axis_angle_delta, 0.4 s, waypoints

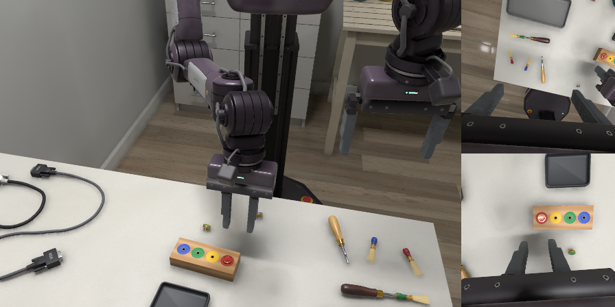R 583 -67 78, 21 -3 -98, -16 -99 0, 33. L 578 149 255, 0 0 -100, 0 -100 0, 110. Camera 1052 -55 610, -78 -5 -62, -6 100 0

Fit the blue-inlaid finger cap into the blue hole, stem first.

right position: -8.4 3.1 -0.7; rotation: -0.09 -0.94 0.34 24.1
left position: 0.0 0.0 0.0; rotation: 0.73 -0.67 0.13 0.1
